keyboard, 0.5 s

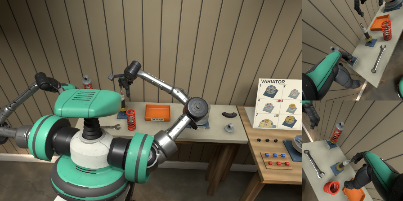R -136 740 923, -1 100 1, -43 -1 90, 70, tips 15 4 124, 24 89 125, 7 90 125, -10 40 66, -21 39 60. L -417 783 879, 1 100 0, -56 1 -83, 70, tips 15 -5 125, 24 -89 125, 6 -90 125, -10 -40 66, -22 -39 59. Base. Camera 1812, 0 66 75, 100 -1 0

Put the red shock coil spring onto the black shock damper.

R> d22 f64 s43 x1
